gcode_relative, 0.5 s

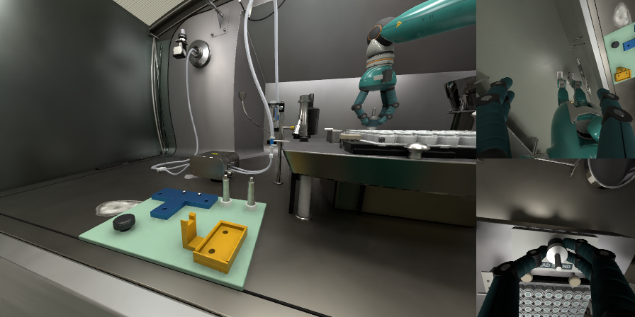R 240 -720 1107, -2 -4 -100, -79 -61 4, 20, tips 0 -19 145, 12 18 146, -12 18 146. L 398 189 1248, 0 0 -100, 0 -100 0, 126, tips 0 75 145, 12 -74 147, -12 -74 147. Base. Head -45 12. Camera 175 -66 1091, 69 -69 -21, -71 -71 0

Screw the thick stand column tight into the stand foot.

T1 G91 G1 X0.5 Y-0.5 Z-0.1 A-0.5 B0.2 C-62.9 S5.0
